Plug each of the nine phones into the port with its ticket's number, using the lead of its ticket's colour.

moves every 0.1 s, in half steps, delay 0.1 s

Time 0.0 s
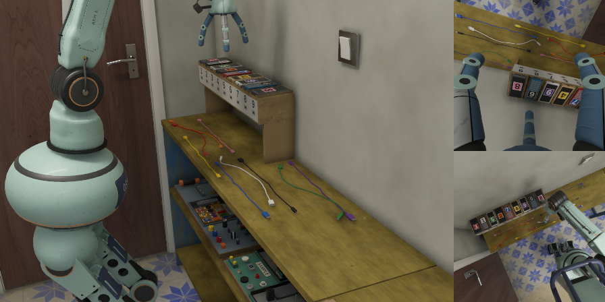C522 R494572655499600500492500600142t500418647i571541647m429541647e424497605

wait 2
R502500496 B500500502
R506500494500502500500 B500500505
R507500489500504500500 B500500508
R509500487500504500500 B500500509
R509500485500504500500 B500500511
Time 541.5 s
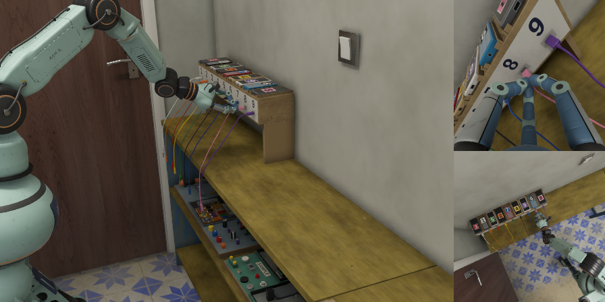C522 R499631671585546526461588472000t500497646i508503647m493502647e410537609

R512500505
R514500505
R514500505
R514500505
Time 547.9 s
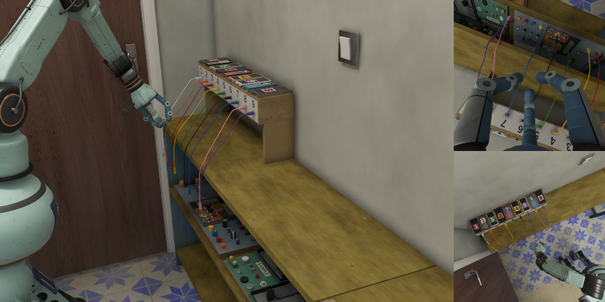C522 R437642673550587502493501600024t500480646i517510647m483510646e387525614

R502506502519530513500
R500504502519530513500
R500506504519530513500
R500506502519530513500
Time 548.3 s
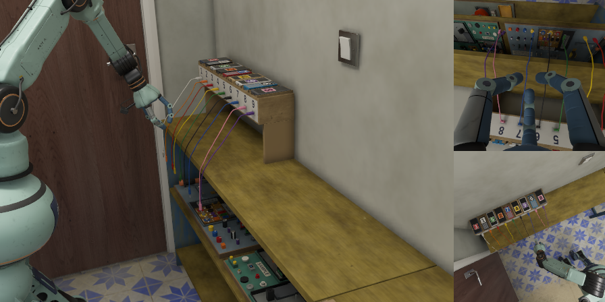C522 R437644674542591504517487598024t500480646i517510647m483510646e389525613

R500506502517530513500
R500506502517532511500
R500506502517532511500
R500506502517530513500
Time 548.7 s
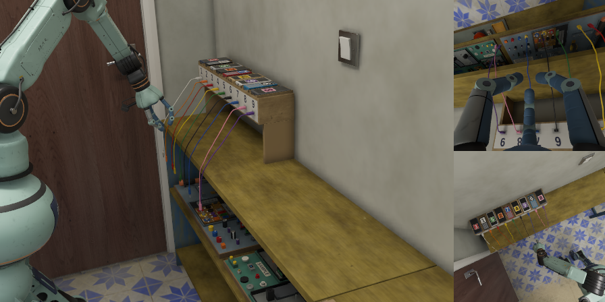C522 R437645675536593507540478589024t500480646i517510647m483510646e391525612

R502506502517530513500
R502506502517530513500
R500506502517532513500
R500506502515532513500
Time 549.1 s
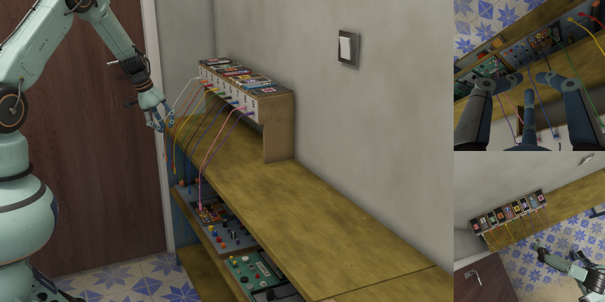C522 R437646675529595511562472573024t500480646i517510647m483510646e393525611

R500506502515532513500
R500506502515530511500
R500506502515532513500
R500506502515532513500
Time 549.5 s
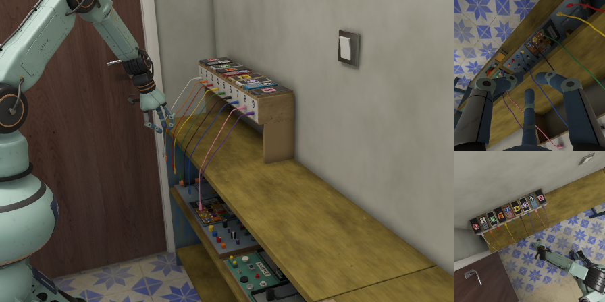C522 R437648676523596515580472553024t500480646i517510647m483510646e395525610

R500508502513532513500
R500508502513532513500
R500506502513532511500
R500506502513532511500
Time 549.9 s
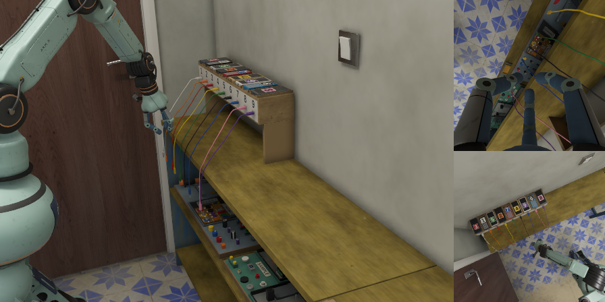C522 R437649676519596520593476528024t500480646i517510647m483510646e396526610

R500506502513532513500
R500508502513534513500
R500506502513534513500
R498506502513532511500
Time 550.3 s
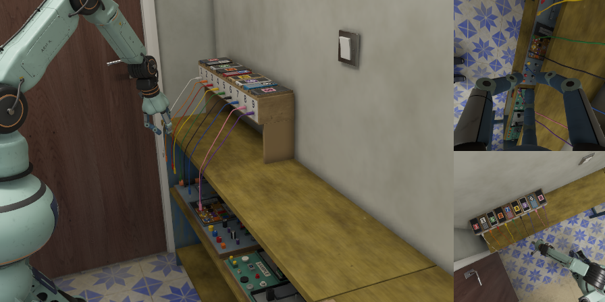C522 R437651677515596525599484502024t500480646i517510647m483510646e398527609

R500508502515528509500
R500510502516526507500
R498510502518520503500
R496512502522514497500
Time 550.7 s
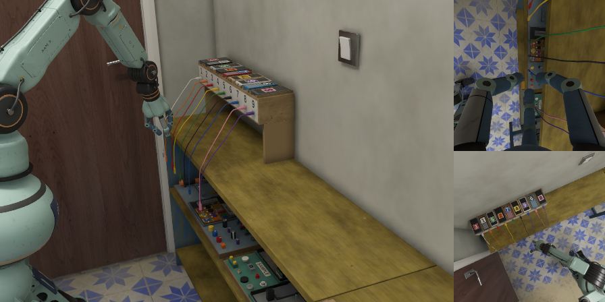C522 R436653678516593533598489482024t500480646i517510647m483510646e399526609

R496514504526510492500
R498514504525508488500
R498514504525508490500
R496512504522510495500
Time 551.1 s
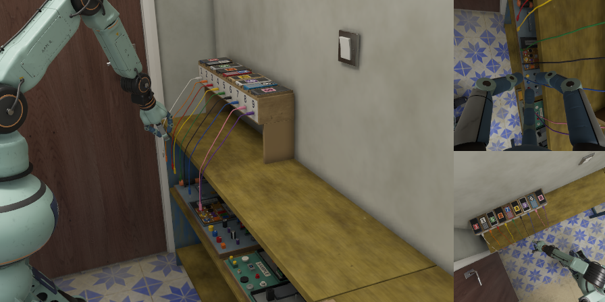C522 R436655679525584548595487472024t500480646i517510647m483510646e399527609

R496508502514506497500
hold
hold
hold
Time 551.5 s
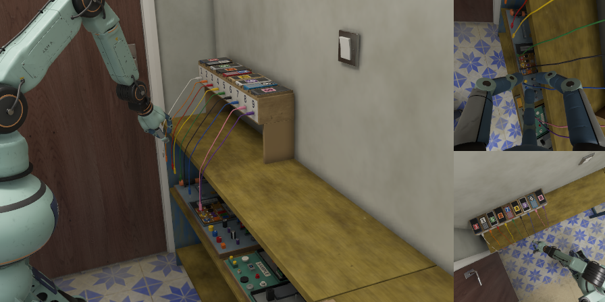C522 R436656679528581552594487469024t500480646i517510647m483510646e400528610

R500504502506512504500
R498508504511522507500
R498510504513528511500
R500508502511530513500
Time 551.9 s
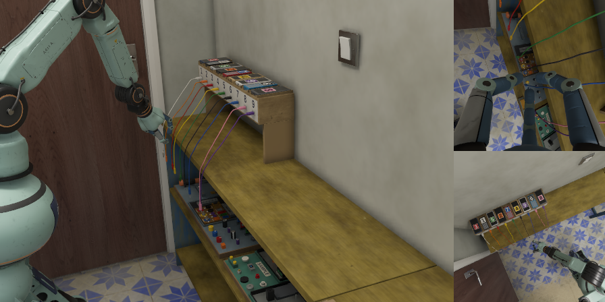C522 R436657680531579553590494456024t500480646i517510647m483510646e399530611

R500506502509532515500
R498506504509532515500
R498508504511532515500
R498508504511532517500
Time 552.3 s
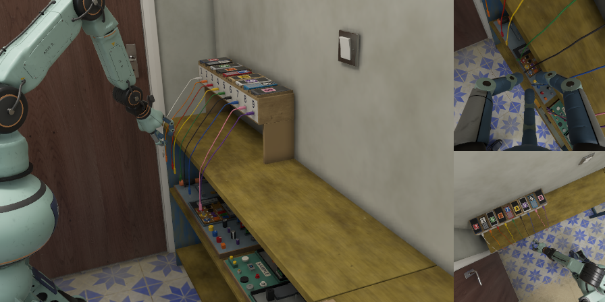C522 R436659681535579551576508436024t500480646i517510647m483510646e398531613

R498506504511532517500
R500506502511532515500
R500508502511532515500
R498508504511532515500
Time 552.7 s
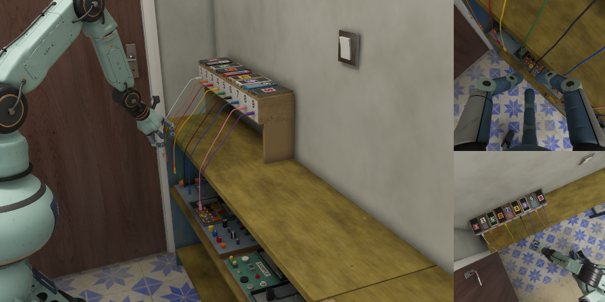C522 R436661681537579549556522421024t500480646i517510647m483510646e398532615

R498506504511532513500
R498506504511532513500
R498508504511532515500
R500508504511534515500
